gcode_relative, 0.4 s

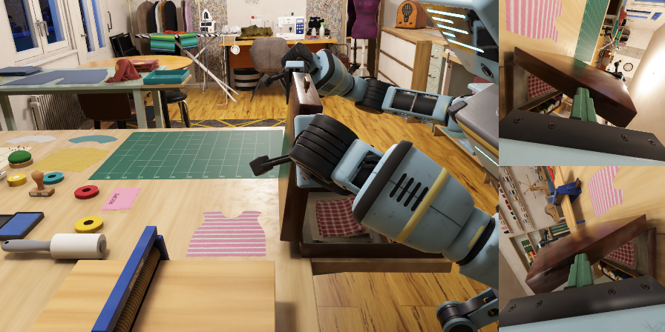R 616 -146 239, 7 90 -42, -3 -42 -91, 0. L 611 178 241, 8 -91 -40, 4 -40 92, 0. Base. Camera 652 885 523, 7 -91 -40, -100 -6 -3

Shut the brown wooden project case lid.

T1 G91 G1 X-28.3 Y0.1 Z-3.9
T2 G91 G1 X-28.5 Y-0.1 Z-3.6 A0.0 B0.0 C0.0 S0.3
